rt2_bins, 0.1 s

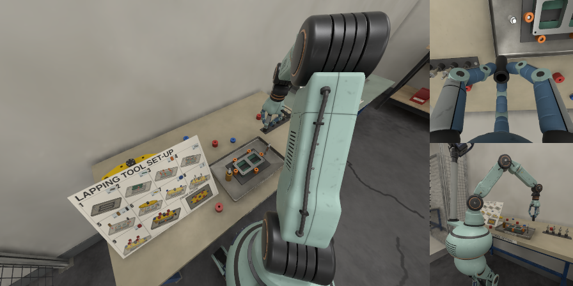R 351 -371 169, 1 -1 -100, 56 83 0, 18, tips 0 -17 146, 15 8 146, -14 9 146. Base. Camera 35 166 694, 53 -37 -77, -57 -82 0

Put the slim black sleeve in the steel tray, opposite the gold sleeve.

0 117 132 127 128 128 128 249 128 128 128 128 128 128 128 128 128 128 128 128
